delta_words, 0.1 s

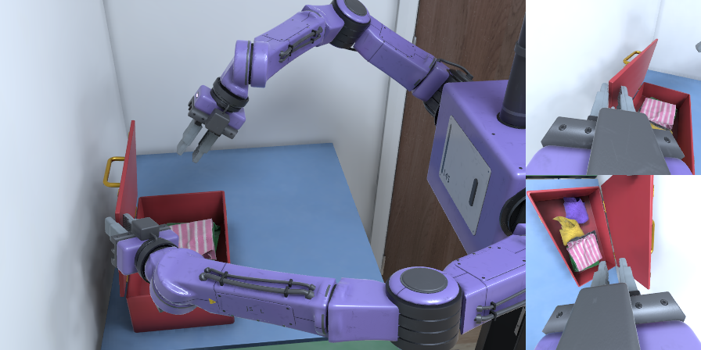R -149 575 915, -58 81 -6, -81 -58 -8, 23. L -256 620 749, -61 14 78, 79 23 57, 21. Base. Camera 890, -1 57 82, 100 2 0

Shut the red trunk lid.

R right 0 L right 28 down 5 away 3 tipnear 6 cw 2 tipleft 8 B500500500
